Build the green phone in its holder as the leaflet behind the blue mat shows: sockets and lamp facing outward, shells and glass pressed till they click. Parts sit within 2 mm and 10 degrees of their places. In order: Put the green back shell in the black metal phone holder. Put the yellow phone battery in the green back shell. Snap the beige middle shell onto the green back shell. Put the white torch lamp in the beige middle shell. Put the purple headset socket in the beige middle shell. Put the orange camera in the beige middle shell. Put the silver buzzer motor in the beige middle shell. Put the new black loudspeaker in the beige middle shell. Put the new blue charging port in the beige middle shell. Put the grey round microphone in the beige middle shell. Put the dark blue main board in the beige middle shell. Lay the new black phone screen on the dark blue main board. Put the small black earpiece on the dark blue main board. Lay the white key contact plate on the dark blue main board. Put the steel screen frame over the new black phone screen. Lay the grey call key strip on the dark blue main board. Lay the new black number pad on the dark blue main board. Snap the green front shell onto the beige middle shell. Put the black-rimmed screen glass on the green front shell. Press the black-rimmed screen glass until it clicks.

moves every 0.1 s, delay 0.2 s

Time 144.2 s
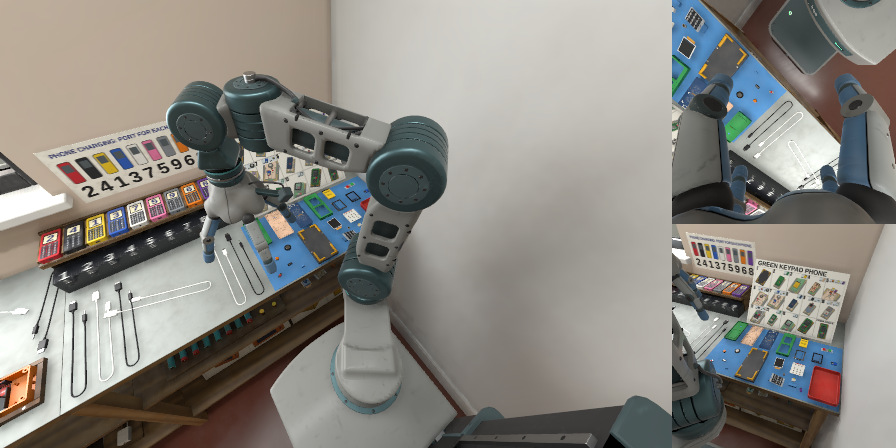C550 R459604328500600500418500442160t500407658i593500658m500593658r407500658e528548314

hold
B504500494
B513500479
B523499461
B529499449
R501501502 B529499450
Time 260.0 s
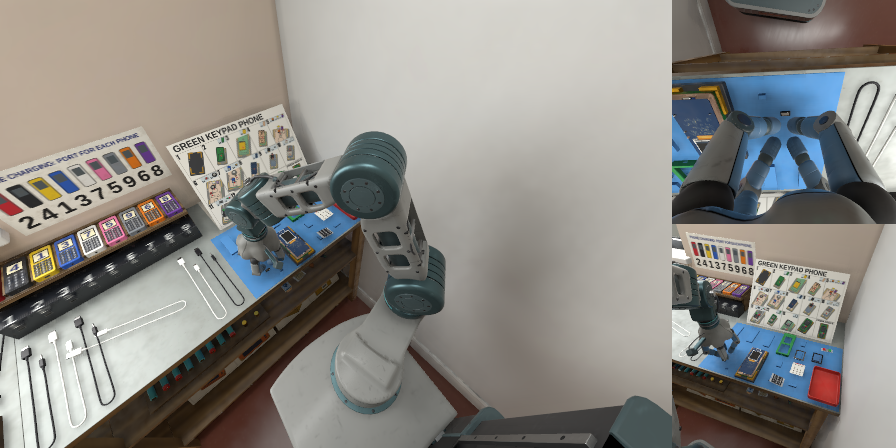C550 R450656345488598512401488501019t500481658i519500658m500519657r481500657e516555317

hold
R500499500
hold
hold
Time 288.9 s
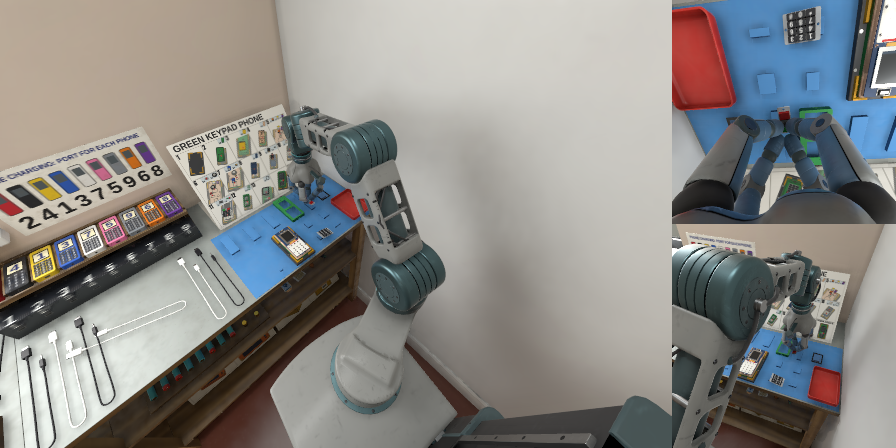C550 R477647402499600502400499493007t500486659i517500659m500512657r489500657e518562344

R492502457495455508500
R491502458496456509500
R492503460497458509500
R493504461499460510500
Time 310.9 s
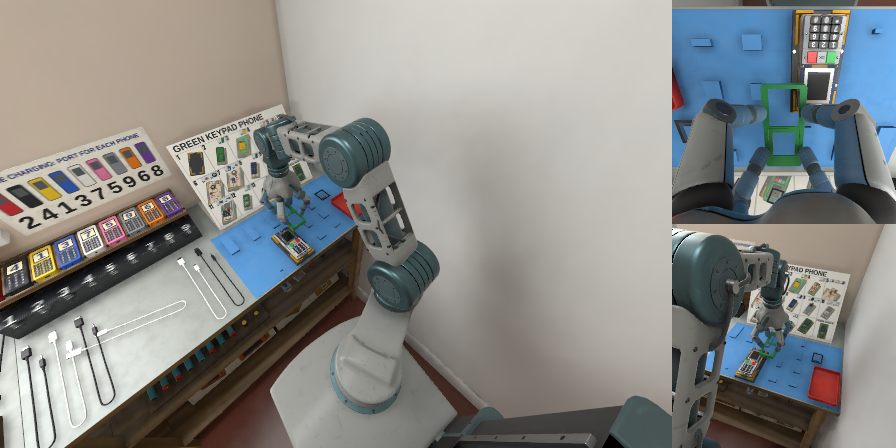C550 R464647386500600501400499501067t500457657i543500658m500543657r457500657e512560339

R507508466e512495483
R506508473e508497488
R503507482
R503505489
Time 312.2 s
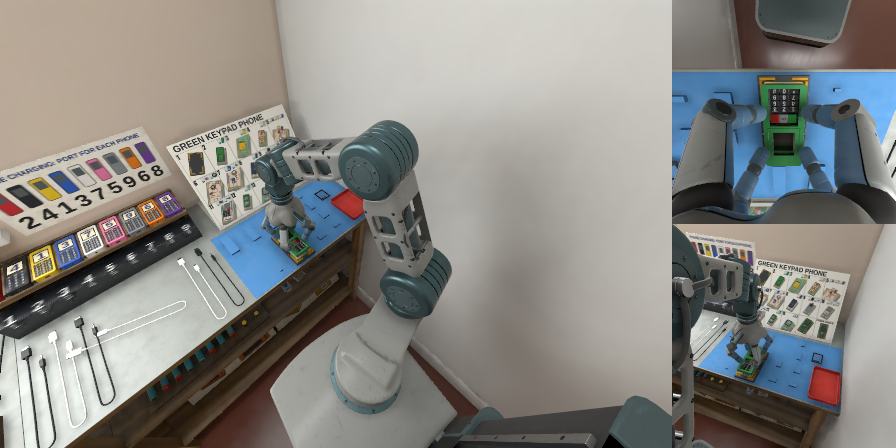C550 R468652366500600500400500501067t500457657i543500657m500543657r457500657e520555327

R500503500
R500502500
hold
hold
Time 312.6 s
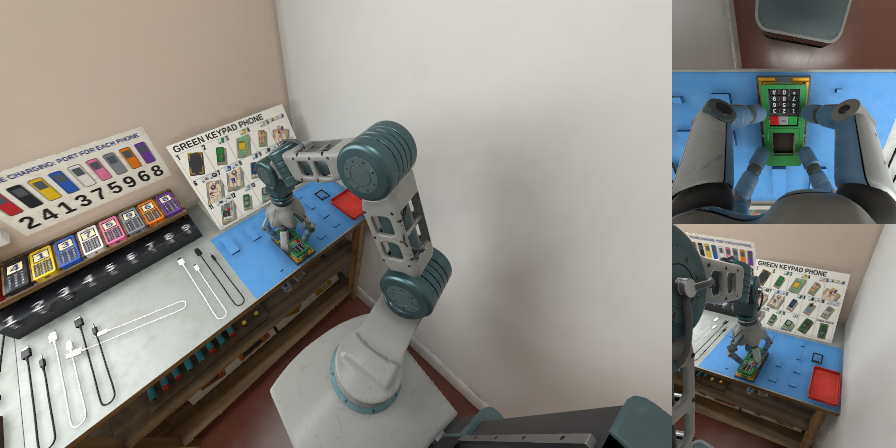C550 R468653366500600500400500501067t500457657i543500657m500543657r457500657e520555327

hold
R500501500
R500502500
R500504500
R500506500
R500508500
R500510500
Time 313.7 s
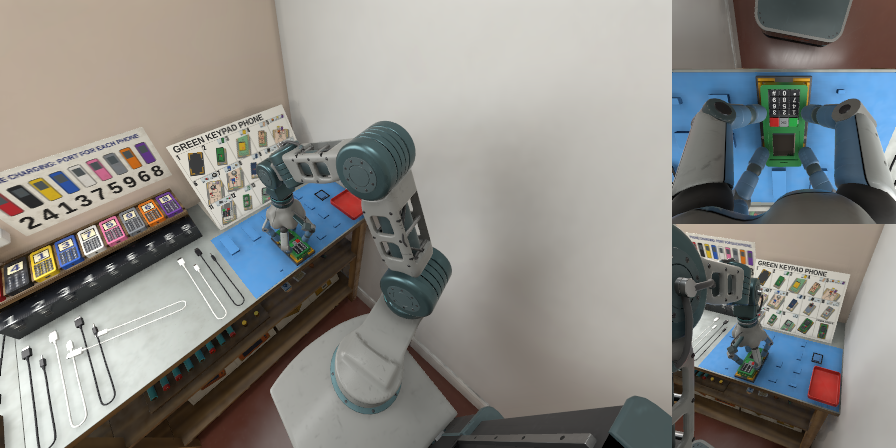C550 R468654366499600500400499501067t500457657i543500657m500543657r457500657e519556328

hold
R500508500
R500506500
R500503500
R500500500
R500498500
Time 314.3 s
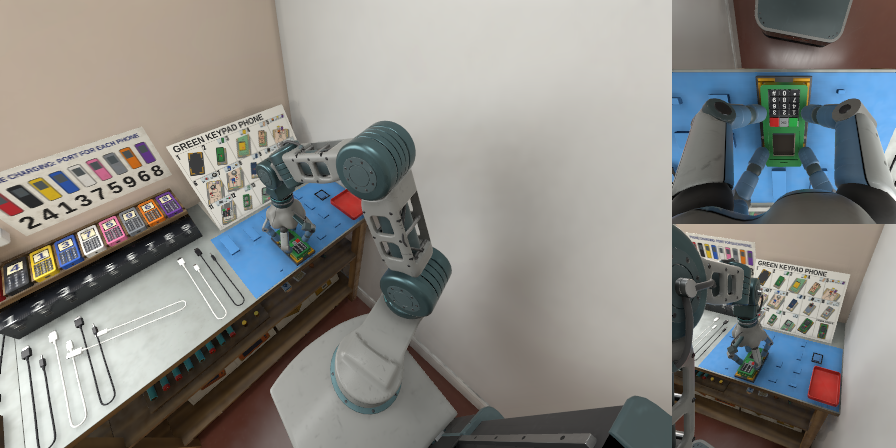C550 R468654366500600500400500501067t500457657i543500657m500543657r457500657e519556328

R500497500
hold
hold
hold
R500499500t500511497i483500495m500483495r516500495
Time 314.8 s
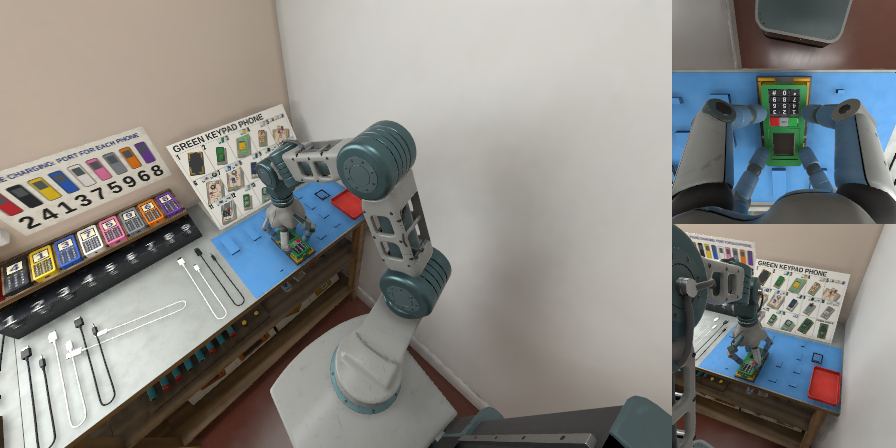C550 R468654366500600500400500501067t500457657i543500657m500543657r457500657e520555327

Rt500516496i476500493m500477493r523500493
R500500500t500511497i482500495m500483495r517500495
Rt500503500i494500499m500494499r506500499
Rt500498500i502500500m500502500r498500500
Rt500497500i503500500m500503500r497500500
Rt500496500i504500500m500504500
R500500500t500498500i503500500
Ri501500500m500501500
R500499500
R500498500
R500497501t500504500i495500500m500495500r505500500
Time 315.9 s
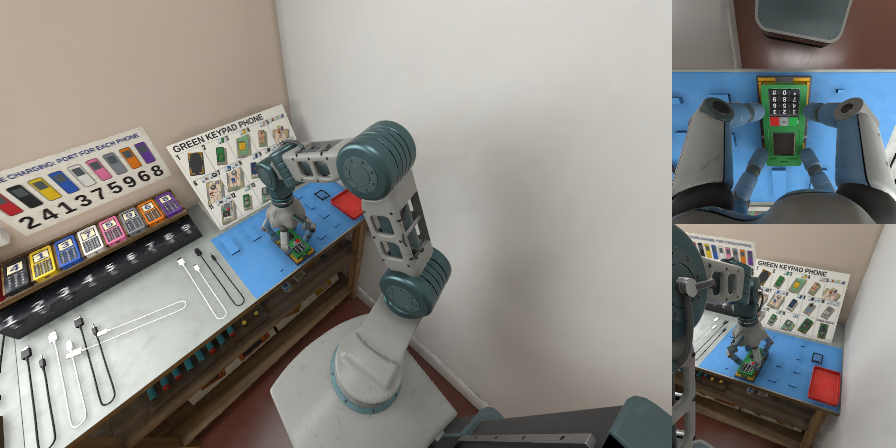C550 R468654366500600500400500501073t500454657i546500657m500546657r454500657e520555327

R502495505
R504493511t500504500i495500500
R508492521t500504500i495500500m500496500r504500500
R511492530t500504500i496500500m500496500r504500500
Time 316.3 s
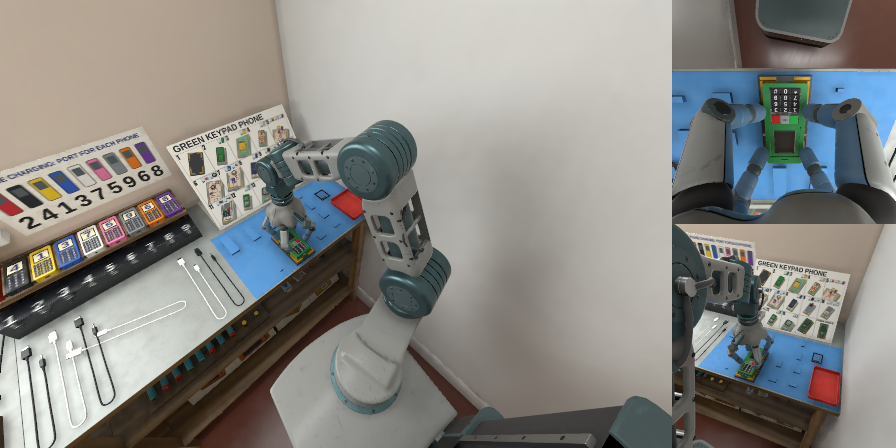C550 R468652367500600500400500501067t500457657i543500657m500543657r457500657e520555327

R514493538t500502499i497500499r503500499
R516494542t500510497i484500495m500484495r516500495
R516496544t500503500i494500499m500495499r505500499
R516498545t500509498i486500496m500486496r514500496
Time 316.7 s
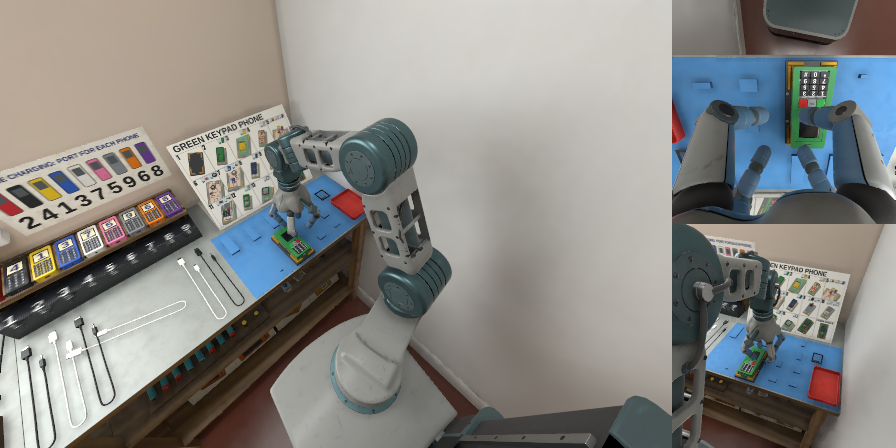C550 R473648381500600500400500501058t500461657i538500657m500538657r462500657e521557334

R516500545t500496502i507500503m500507503r493500503
R516502544501501500500
R515504542i510500503
R515507540
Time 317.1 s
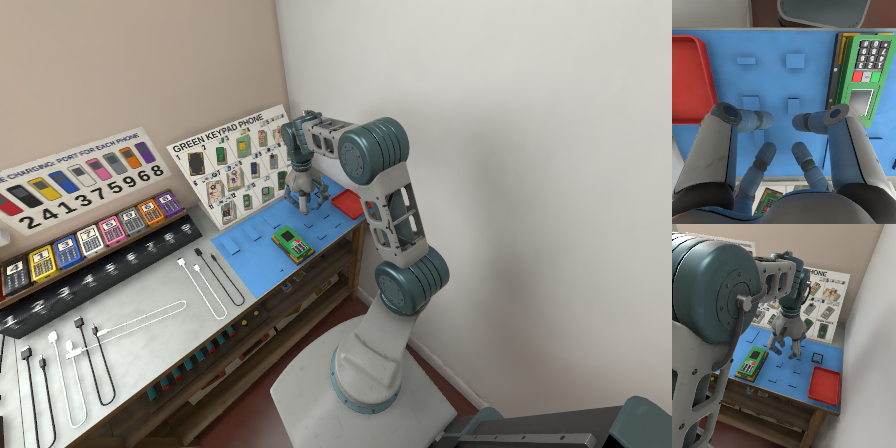C550 R479648398500600499400500501041t500468655i528500654m500528655r472500654e520561342

R514510538e498519525
R513512534e499520523
R510512529
R508511523
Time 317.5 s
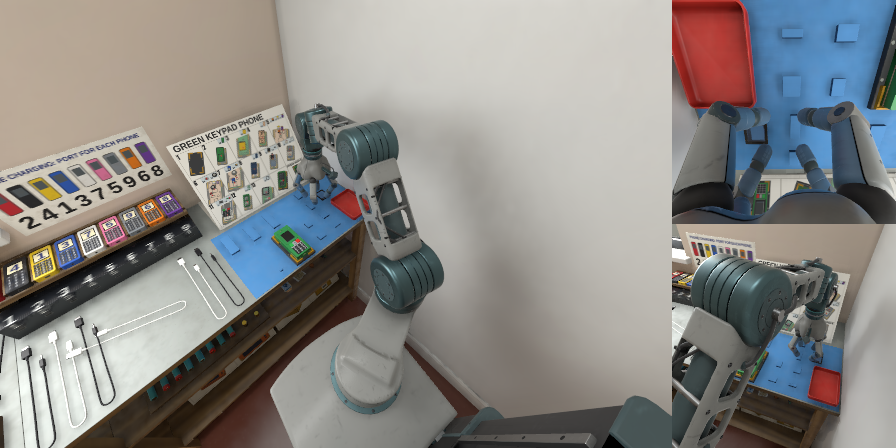C550 R486650415500600499400500502055t500463657i537500657m500537658r463500658e519568353

R505508516
R503505510
R502502505
hold
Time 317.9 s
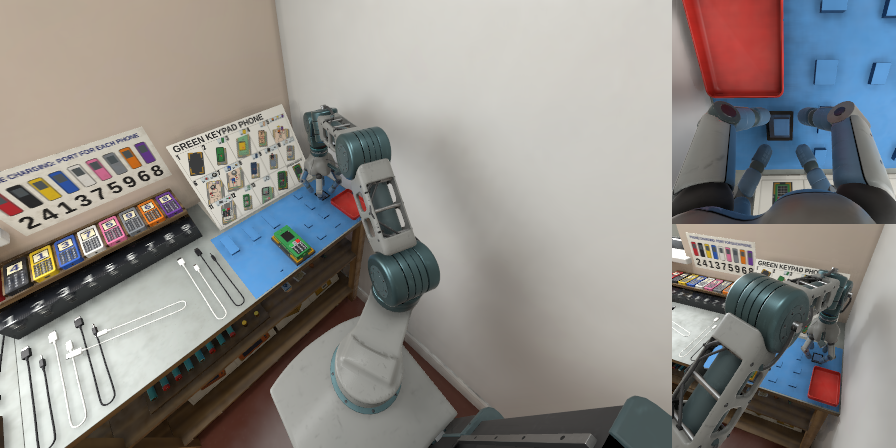C550 R489655425500600499400500502055t500463657i537500657m500537658r463500658e518574361

R500500500
hold
hold
R500502500
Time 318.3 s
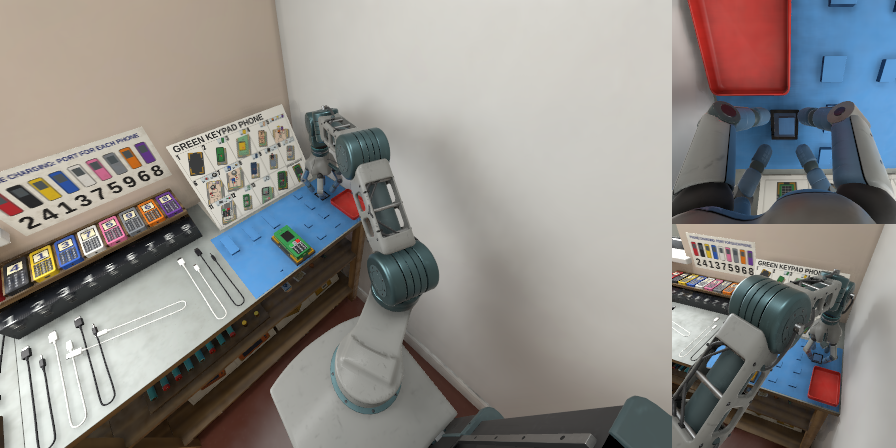C550 R490656426500600500400500502055t500463657i537500657m500537658r463500658e518575362

R500505500
R500508500
R500509499
R500507500
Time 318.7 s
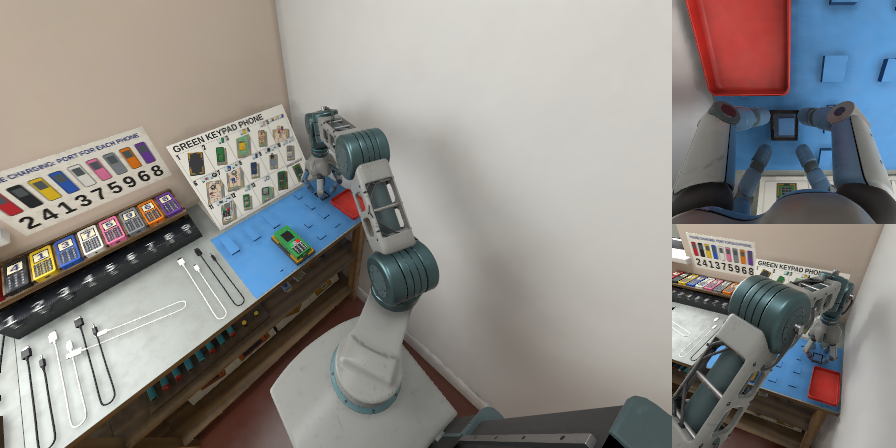C550 R490657426500600500400500502055t500463657i537500657m500537658r463500658e517575362

R500504500
hold
hold
Rt500505500i495500500m500494500r505500500
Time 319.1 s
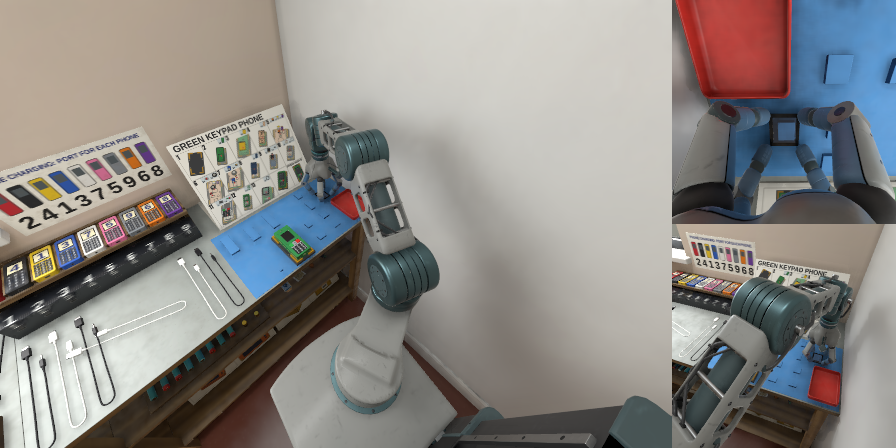C550 R490659426500600500400500502055t500463657i537500657m500537658r463500658e517576362

hold
Rt500505500i495500500m500494500r505500500
Rt500505500i495500500m500494500r505500500
Rt500505500i495500500m500496500r505500500
Rt500502499i497500499m500496498r503500499
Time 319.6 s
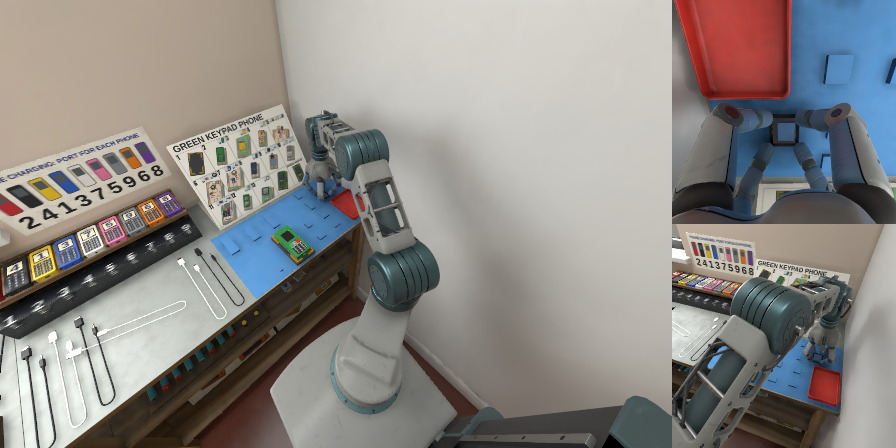C550 R490660426500600500400500502046t500467657i533500657m500532658r467500658e517576362

hold
hold
hold
hold
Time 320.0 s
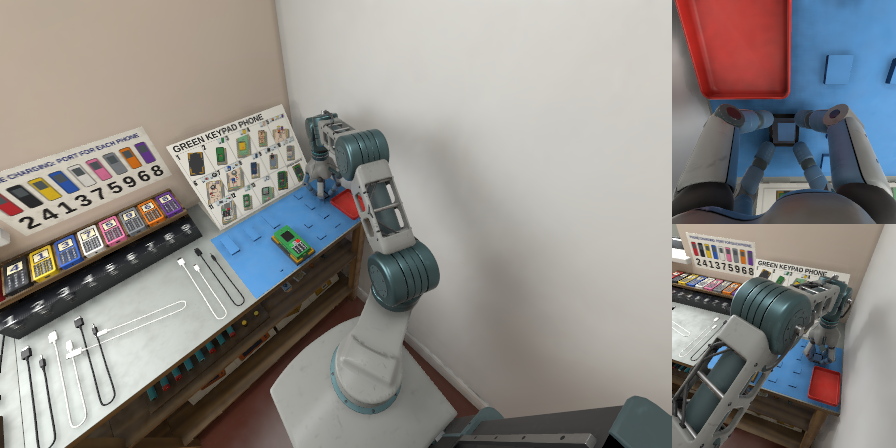C550 R490660426500600500400500502044t500468657i532500658m500531658r469500658e517576362

R500499500
R499496499
R497492494
R494488488
R491484480
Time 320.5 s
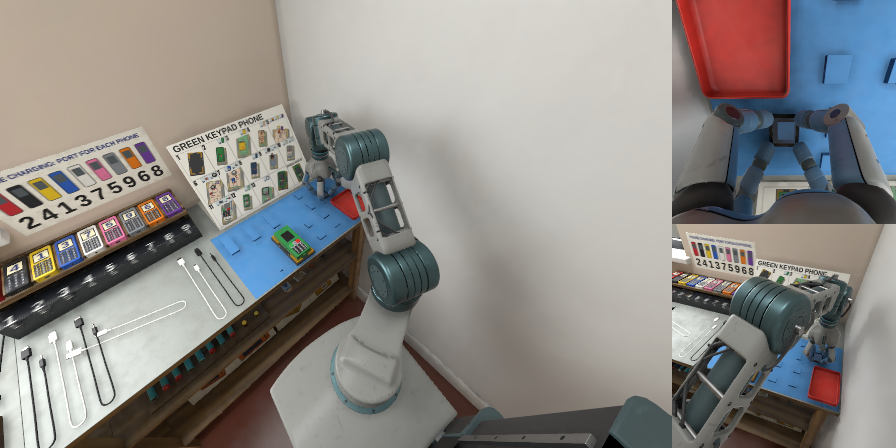C550 R489658426500600500400500502044t500468657i532500657m500531657r469500658e517575362

R488482473
R485482466
R483484463
R482489462
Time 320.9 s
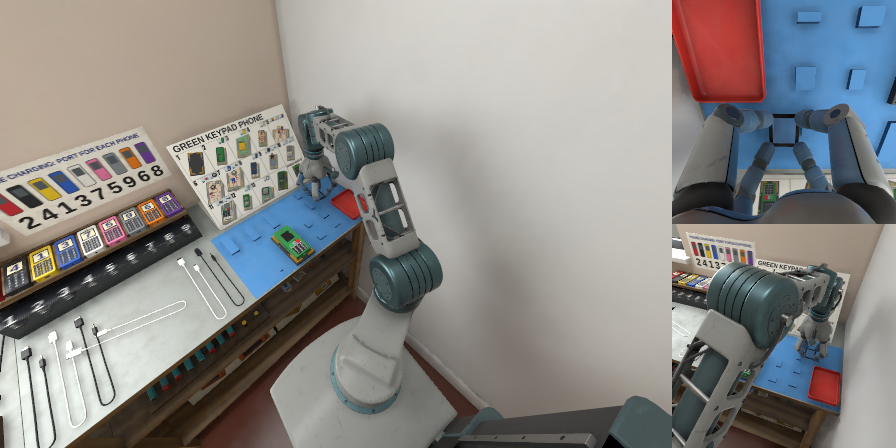C550 R485652416500600501400500502044t500468657i532500657m500531657r469500658e518569356

R481493461499499500500e501489477
R482496459
R482499459
R482501461
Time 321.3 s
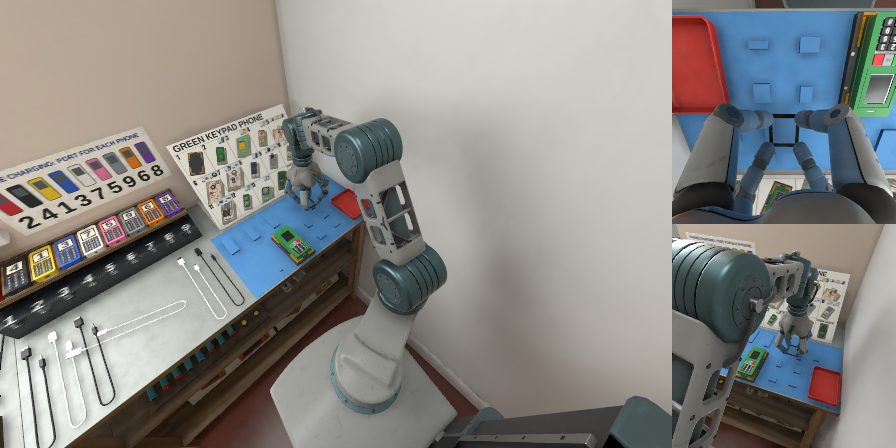C550 R477647398500600501400500501044t500468657i532500657m500531657r469500658e518561342

R482503462
R483503464499499500500
R484504466
R487505471
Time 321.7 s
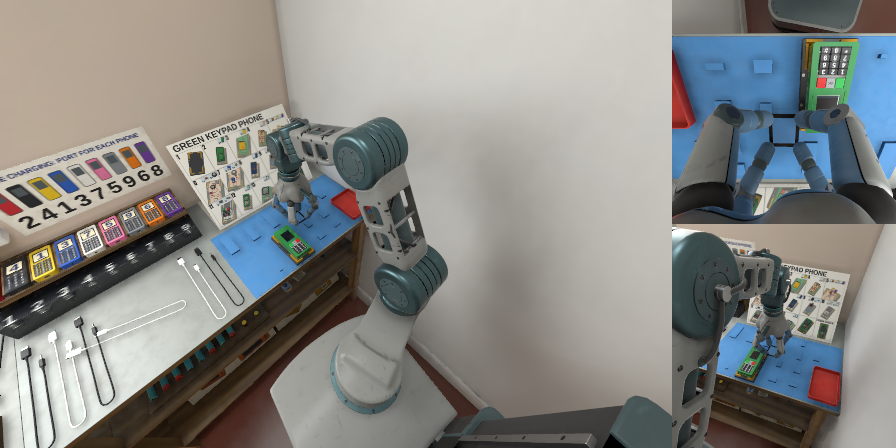C550 R470648383500600501400500501044t500468657i532500657m500531657r469500658e518558336

R490504477
R493503484
R495502490
R497501495
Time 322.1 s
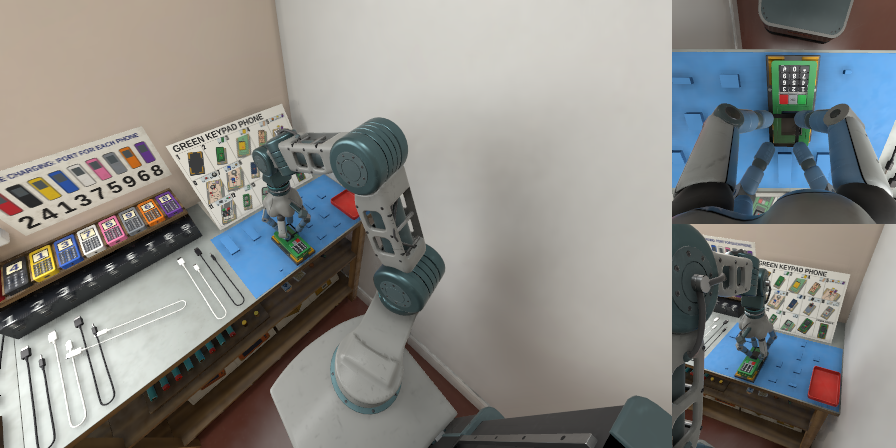C550 R465650372500600500400500501044t500468657i532500657m500531657r469500658e517556331

hold
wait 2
R500501500
R500503500
R501505500
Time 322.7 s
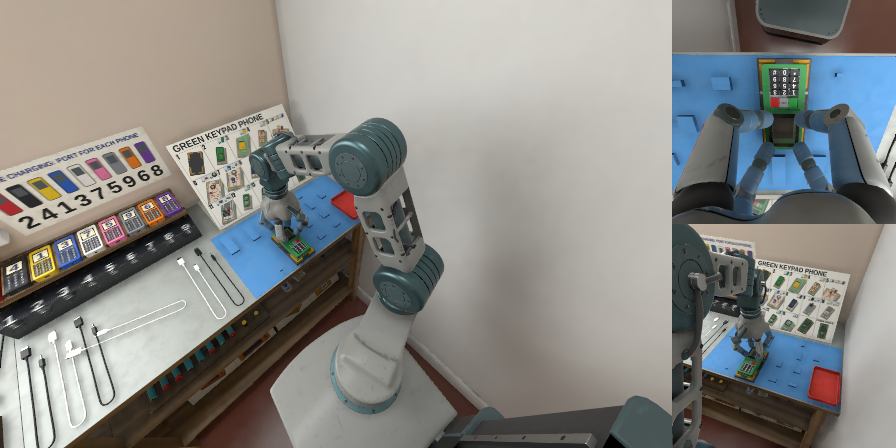C550 R464650370500600500400500501044t500468657i532500657m500531657r469500658e517555330

R501505500
R500504500
hold
hold
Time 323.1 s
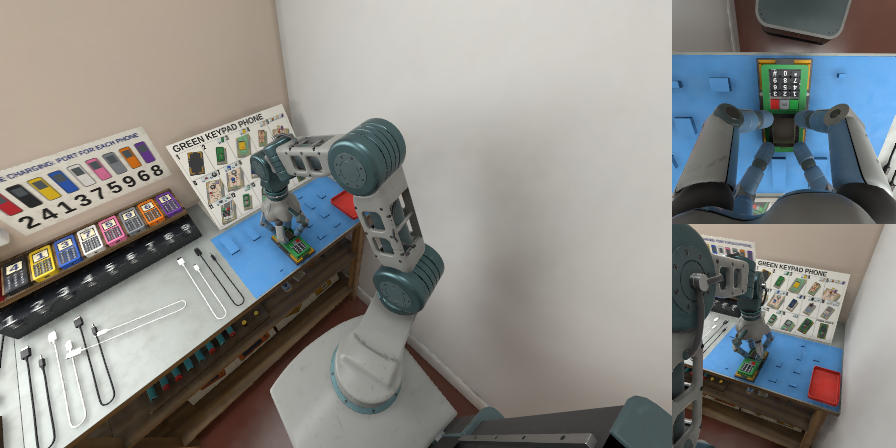C550 R464652370500600500400500501044t500468657i532500657m500531657r469500658e516556330

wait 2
R500500500500499500500
Rt500500499i499500499m500498499r501500499
Rt500498500i502500500m500502500r498500500
Rt500497500i504500500m500504500r496500500
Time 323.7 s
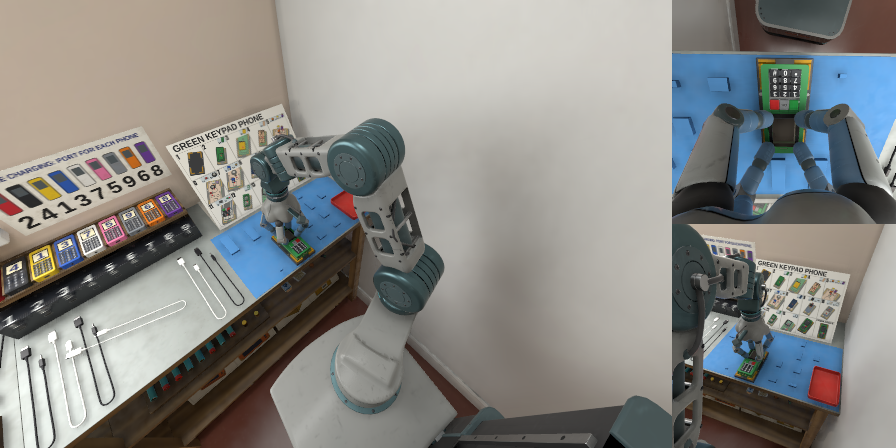C550 R464652370500600500400500500044t500468657i532500657m500531657r469500658e516556330

Rm500505500r496500500
Rt500498500r497500500
Rm500501500
R500499500
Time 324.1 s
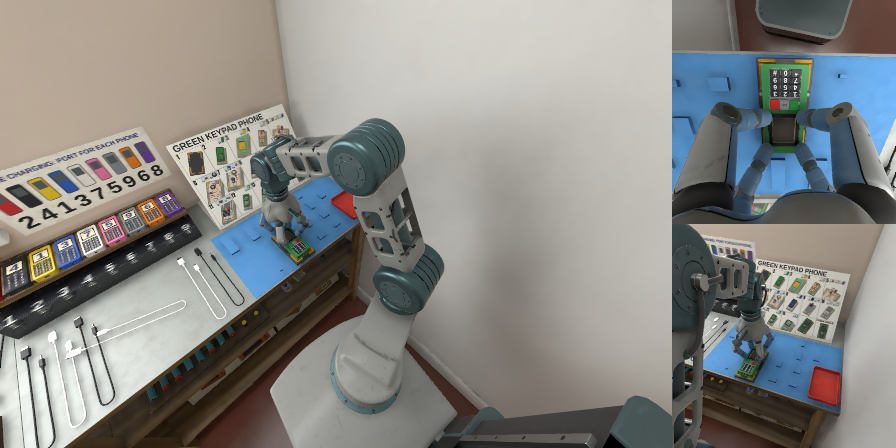C550 R464652370500600500400500500051t500465657i535500657m500536657r465500657e516556330

R500498499
R500497500
R500497500
hold
hold
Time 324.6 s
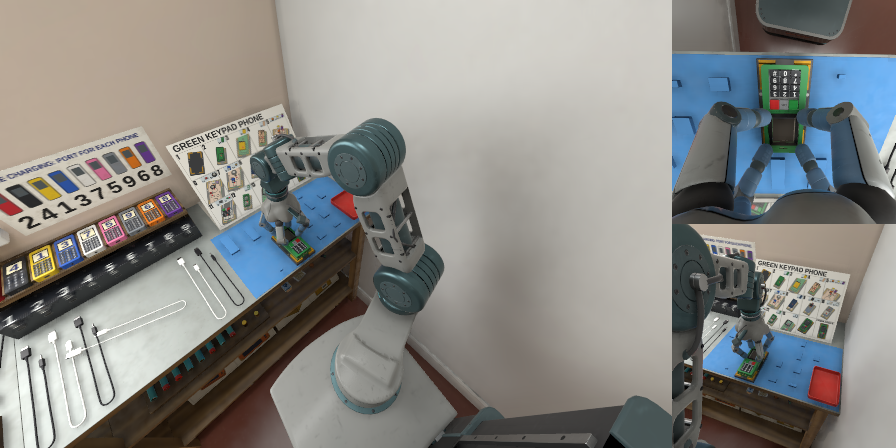C550 R464652370500600500400500500052t500465657i536500657m500535657r464500657e516556330

hold
Rt500511500i488500500m500489500r512500500
hold
Rt500511500i488500500m500488500r512500500
Rt500508500i492500500m500491500r508500500
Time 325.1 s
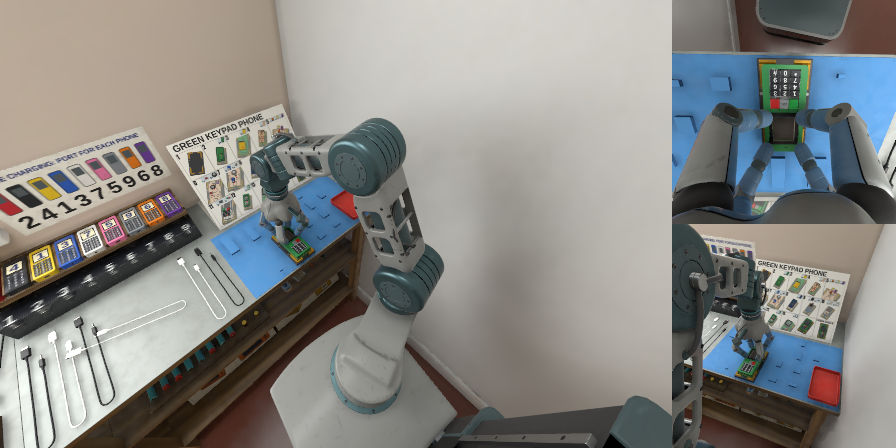C550 R464651370500600500400500500037t500472657i528500658m500529657r472500658e516556330

Rt500506498i489500496m500490496r511500496
Rt500503500i496500500m500496500r504500500
Rt500505498i492500496m500492496r508500496
Rt500513493i480500489m500480489r520500489
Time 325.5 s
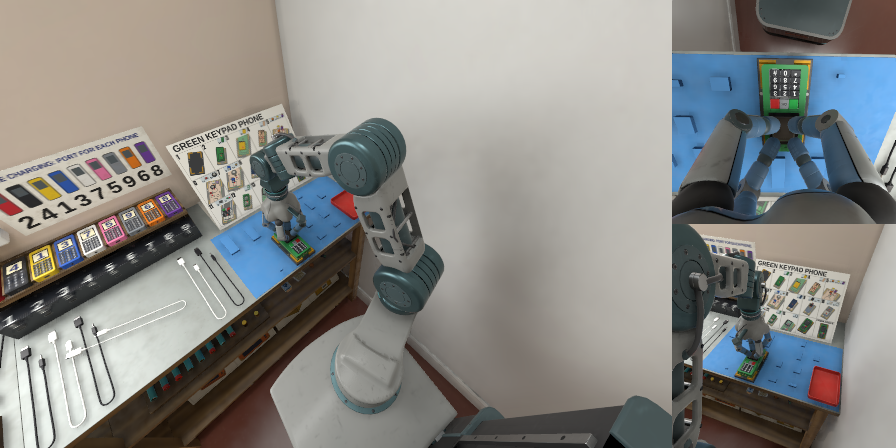C550 R464651370500600500400500500019t500481656i518500656m500518656r483500656e516556330

Rt500502500i497500499m500497499r503500499
Rt500507497i488500494m500489494r512500494
Rt500493504i508500504m500508504r492500504
Rt500499500i498500500m500498500r502500500
Rt500496502i506500503m500505503r494500503
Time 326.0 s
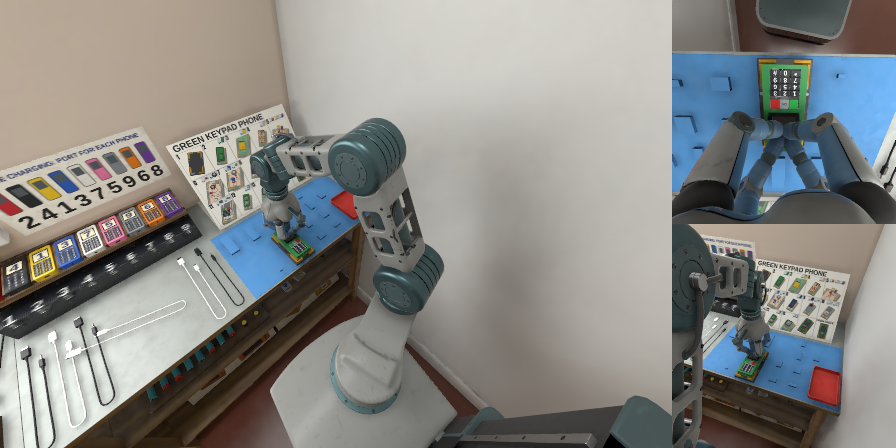C550 R464651370500600500400500500007t500486654i511500653m500512653r489500653e516556330

Rt500505498i493500497m500493497r507500497
Rt500511495i485500491m500484491r515500491
Rt500513494i481500489m500481489r519500489
R500501500t500496502i504500502m500504502r496500502
R500502500t500494504i508500505m500507504r492500505
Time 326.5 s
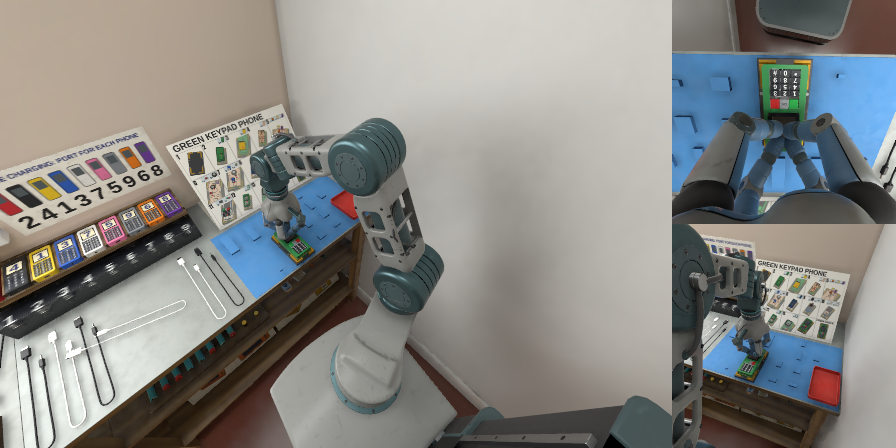C550 R464651370500600500400500500005t500487654i510500653m500511654r490500653e516556330

R500503500i508500504r491500504
R500504500r494500502
R500505500r498500501
R500506500
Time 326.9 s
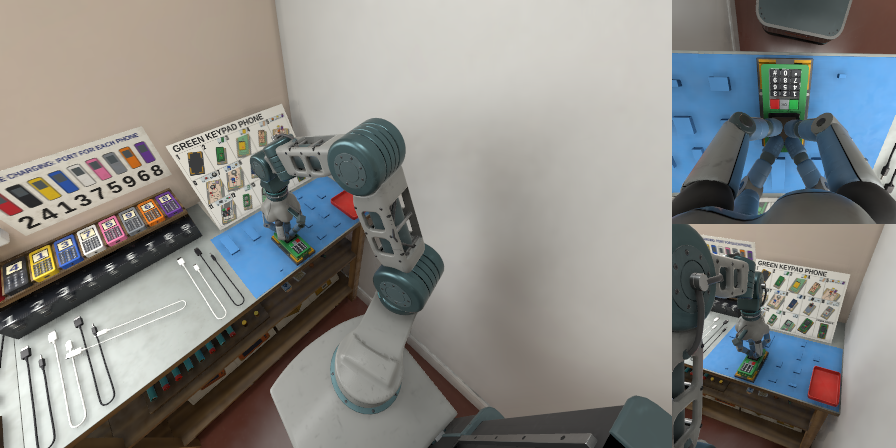C550 R464652370500600500400500500015t500483658i516500657m500517657r484500657e516556330

R500508500
R500510500t500499500
hold
R500510500i501500501
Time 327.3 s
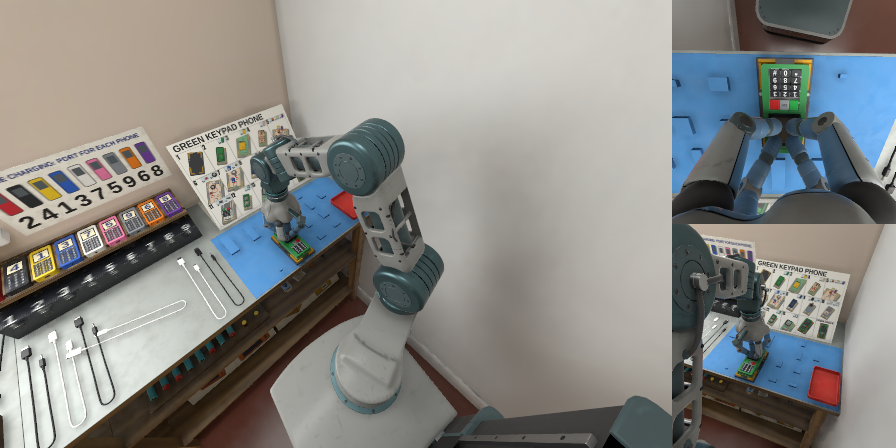C550 R464653370500600500400500500014t500483657i517500657m500517657r483500657e516556331

Rm500502501
hold
Rt500499501i502500501r499500501
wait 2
R500508500m500503501
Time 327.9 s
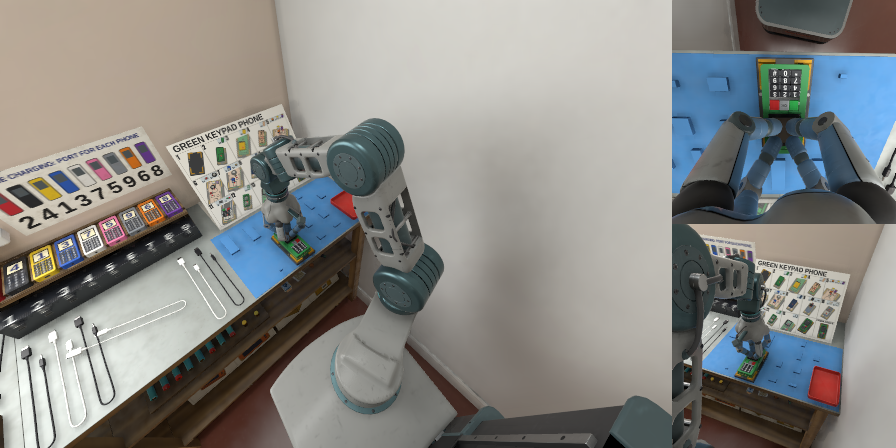C550 R464653370500600500400500500015t500483657i517500657m500517657r483500657e516556331

R500506500t500498501i503500501m500504501r498500500
R500502500t500497501r498500500
R500497500t500494501i506500502m500507501r495500501
R500494500i507500502
R500491500t500494500i506500500m500506500r494500500
R500491500t500497500i503500499m500502500r496500500
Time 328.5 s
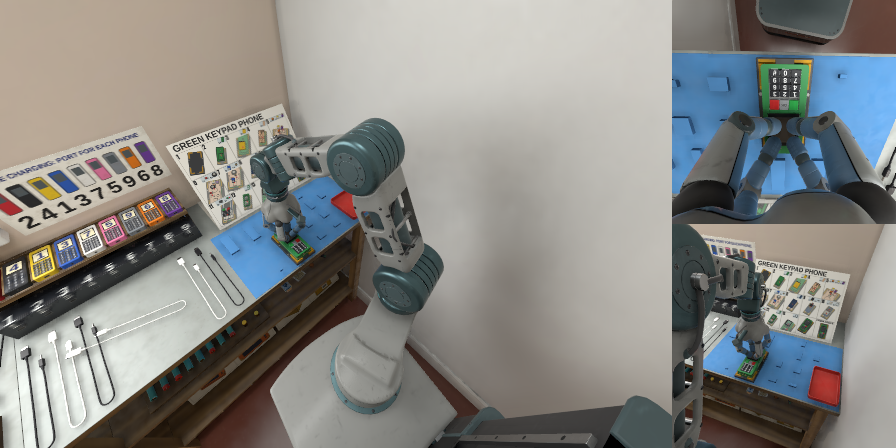C550 R464652370500600500400500500020t500481658i519500658m500520658r481500657e516556330

R500492501t500496500i504500499m500503500r495500500
R501493500m500503500
R500494500t500497500i504500500m500504500r496500500
R500495500
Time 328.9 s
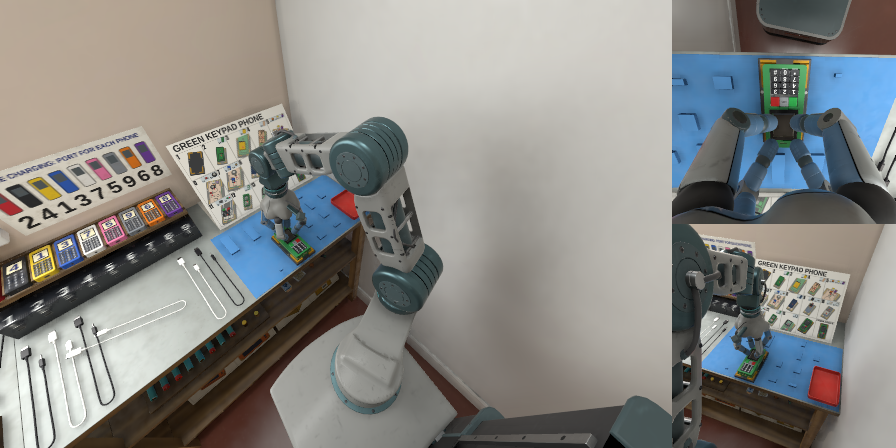C550 R464649370500600500400500500031t500475658i525500658m500525658r475500658e517555329

R500497500
R500498500
hold
hold
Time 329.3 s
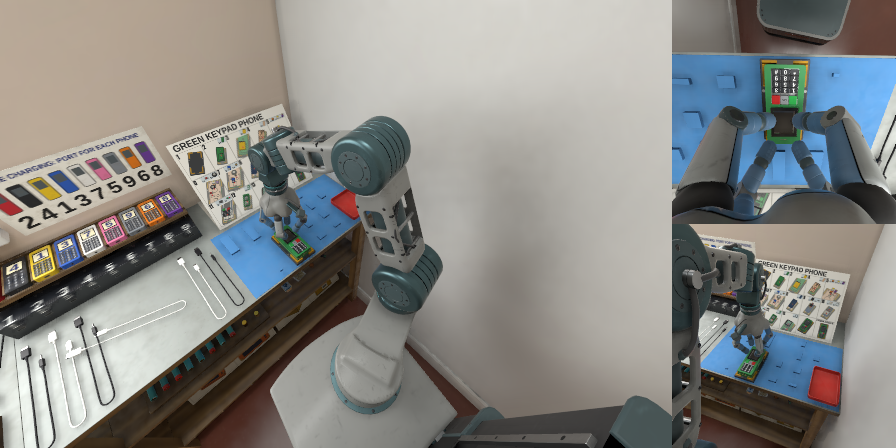C550 R464646370500600500400500500037t500472658i528500658m500528658r472500658e518554329

hold
R500497500t500489500i511500500m500511500r489500500
R500492500t500495500i505500500m500505500r495500500
R501485498t500485500i515500500m500515500r485500500
R502478495t500497500i504500500m500504500r496500500
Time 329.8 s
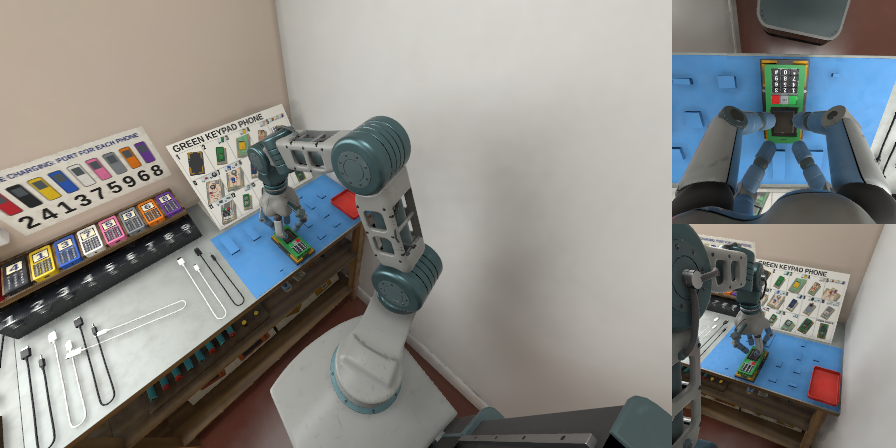C550 R464646370500600500400500500042t500470658i530500658m500530658r470500658e518554329

R504472489t500486499i514500499m500514499r486500499
R506470483t500497499i504500499m500504499r496500499
R508469476t500486500i514500500m500514500r486500500
R510469473t500478500i522500500m500522500r478500500
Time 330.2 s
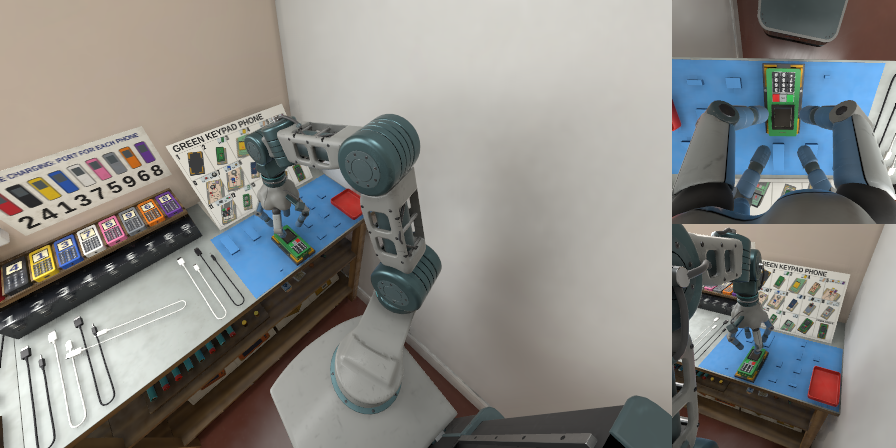C550 R466635366500600500400500500069t500456658i544500658m500544658r456500658e523551324

R510472474t500467500i533500500m500533500r467500500
R509476477t500464500i538500500m500538500r462500500
R506483484t500474499i530500499m500530499r470500499
R504490490t500486499
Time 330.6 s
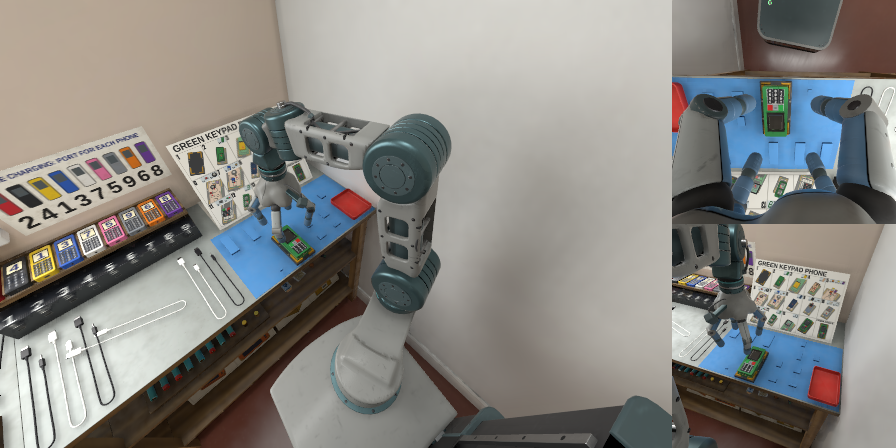C550 R469624357499600500400499500111t500434658i564500658m500564658r436500658e530549318

R502496495t500495499
hold
hold
hold
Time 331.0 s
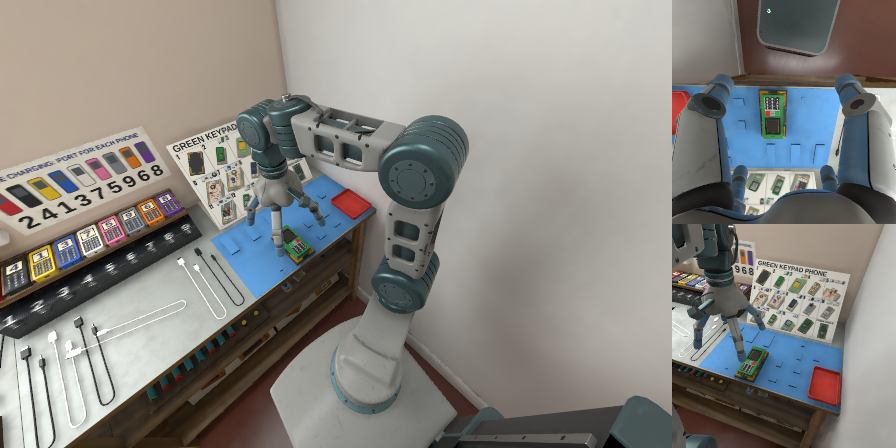C550 R471619352500600500400500500160t500407657i593500657m500593657r407500657e533548315

hold
hold
hold
hold
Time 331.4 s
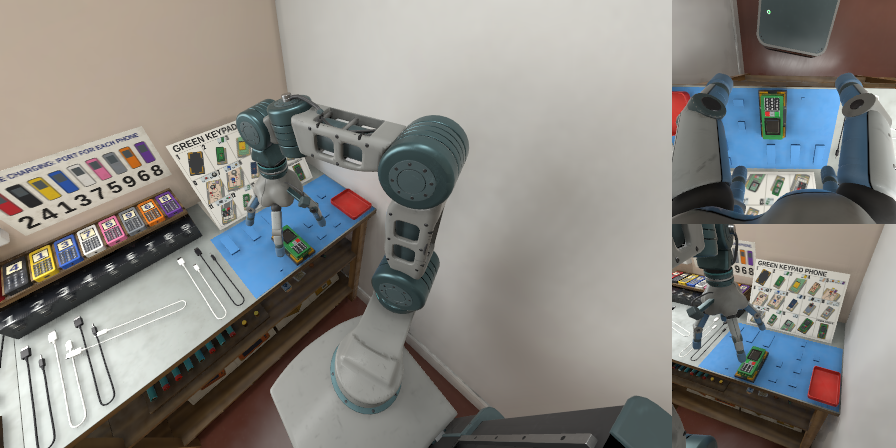C550 R471619352500600500400500500160t500407657i594500657m500594657r406500657e533548315

hold
hold
hold
hold
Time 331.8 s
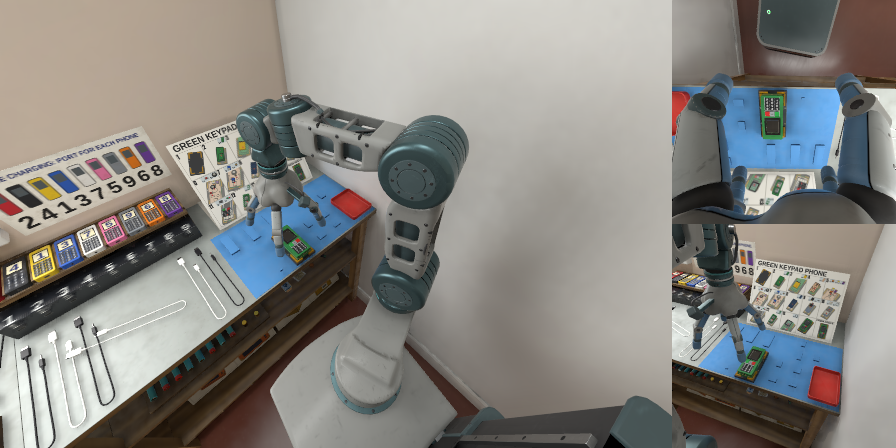C550 R471619352500600500400500500160t500407657i594500657m500594657r406500657e533548315

hold
hold
hold
hold
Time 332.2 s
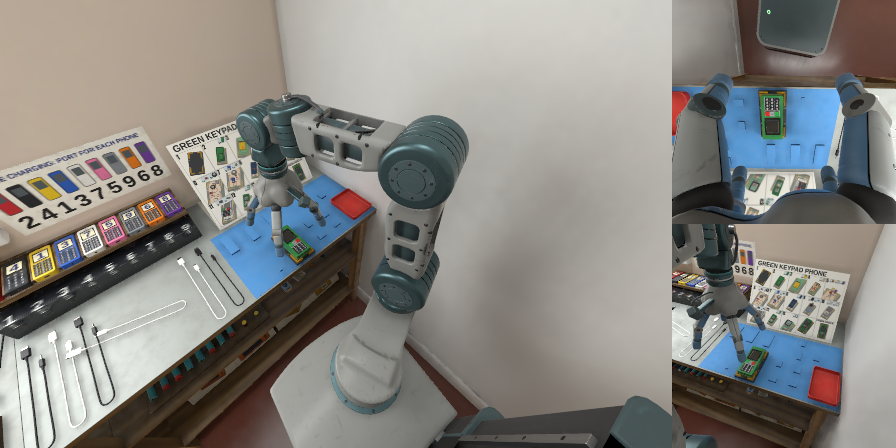C550 R471619352500600500400500500160t500407657i594500657m500594657r406500657e533548315

done
